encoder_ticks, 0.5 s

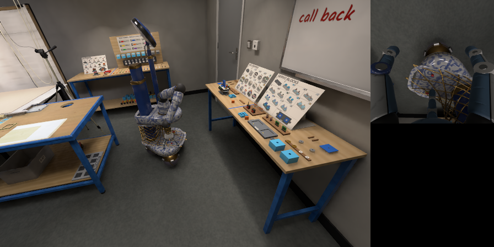R joints 31 59 -42 125 73 39 60, 182 -293 427, -3 13 -99, -99 16 5, 142, tips 0 -79 147, 69 40 147, -69 40 147. Torso joints 229. Base. Camera 665 -1417 1392, -23 82 -53, 97 21 -9
2398,2717,1574,3472,2883,2493,2727,142,0,-79,147,69,40,147,-69,40,147,229,0,0,2048

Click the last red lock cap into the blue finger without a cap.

2389,2701,1583,3509,2910,2472,2712,142,0,-80,147,69,40,147,-69,40,147,229,0,0,2048
